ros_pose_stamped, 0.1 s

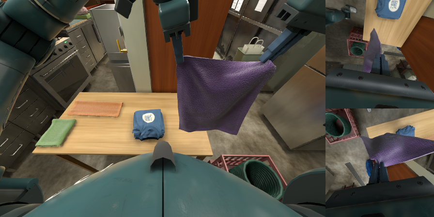R 400 -279 1301, 16 17 -97, 0 99 17, 4. L 401 -43 1302, 17 -25 -95, 99 5 17, 2. Base. Head 0 49. Camera 107 0 1428, 66 0 -75, 0 -100 0
right_pose: {position: {x: 0.3997, y: -0.2789, z: 1.3009}, orientation: {x: 0.009, y: 0.993, z: 0.086, w: 0.081}}
right_gripper: {position: 0.0039}
left_pose: {position: {x: 0.4006, y: -0.0431, z: 1.3016}, orientation: {x: 0.690, y: 0.707, z: -0.031, w: 0.152}}
left_gripper: {position: 0.0024}
base: {forward: 0.0000, left: 0.0000, turn_left: 0.000}
head: {pan: 0.001, tilt: 0.851}

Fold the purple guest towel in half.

right_pose: {position: {x: 0.3996, y: -0.2790, z: 1.3010}, orientation: {x: 0.010, y: 0.993, z: 0.086, w: 0.081}}
right_gripper: {position: 0.0055}
left_pose: {position: {x: 0.4005, y: -0.0430, z: 1.3017}, orientation: {x: 0.691, y: 0.706, z: -0.031, w: 0.152}}
left_gripper: {position: 0.0009}
base: {forward: 0.0000, left: 0.0011, turn_left: 0.000}
head: {pan: 0.002, tilt: 0.851}
